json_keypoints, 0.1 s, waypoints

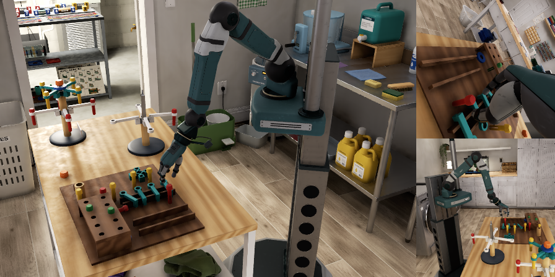R 424 335 118, 18 -11 -98, 53 85 0, 22, tips 15 21 125, 15 73 125, 7 44 74. Base. Camera 62 1657 978, 14 -88 -46, -99 -16 0
{"arm": {"points": [402.3, 348.3, 235.8, 412.6, 316.8, 118.5, 435.1, 352.8, 118.5], "thumb": [14.9, 20.9, 124.5], "index": [15.1, 72.8, 125.0], "middle": [6.6, 43.7, 73.9]}, "base": [0.0, 0.0, 0.000]}

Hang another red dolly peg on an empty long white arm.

{"arm": {"points": [399.3, 354.8, 232.5, 409.9, 323.4, 115.2, 432.4, 360.2, 115.3], "thumb": [15.0, 21.0, 124.5], "index": [15.0, 73.0, 125.4], "middle": [6.6, 43.0, 74.0]}}
